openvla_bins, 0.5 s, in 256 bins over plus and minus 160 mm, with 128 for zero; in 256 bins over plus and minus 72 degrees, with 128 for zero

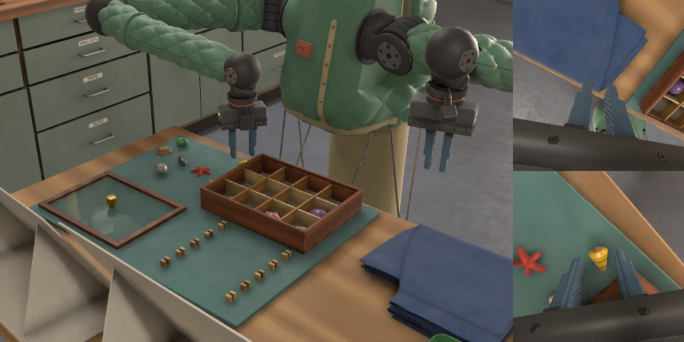R -34 -48 1702, 0 88 48, 96 -12 24, 35. L 327 -15 1269, 0 88 48, -92 -19 35, 16. Base. Camera 822, 0 -88 -48

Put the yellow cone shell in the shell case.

128 145 138 128 128 128 82 128 128 128 128 128 128 37 128 128 128
